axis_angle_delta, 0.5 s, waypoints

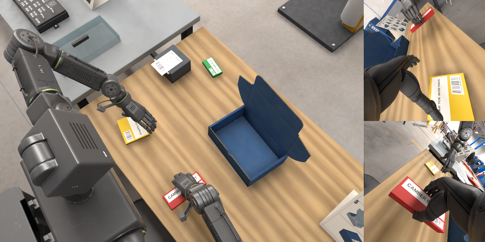R 283 -29 902, 0 0 -100, -8 100 0, 51, tips 13 7 105, 18 71 105, 3 71 105, -10 71 102, -23 74 92. L 284 297 876, -1 0 -100, -38 92 0, 81, tips 13 29 91, 17 -108 92, 3 -109 93, -10 -109 90, -25 -102 73. Base. Camera 164 -292 2034, 21 39 -90, 84 -55 -4

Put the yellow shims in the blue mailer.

right position: 0.0 0.0 0.1; gripper: 3.6; thumb: 0.2 2.4 -0.4; index: 0.1 -1.4 -0.1; middle: 0.0 -0.8 -0.1; ring: 0.0 -0.3 0.0; little: 0.0 -0.1 0.0
left position: -0.9 0.9 -0.6; rotation: 0.00 -0.01 1.00 23.9; thumb: 0.0 0.0 0.0; index: 0.0 -0.1 0.0; middle: 0.0 0.0 0.0; ring: 0.0 0.0 0.0; little: -0.1 -0.1 -0.2
base: 0.0 0.0 0.0
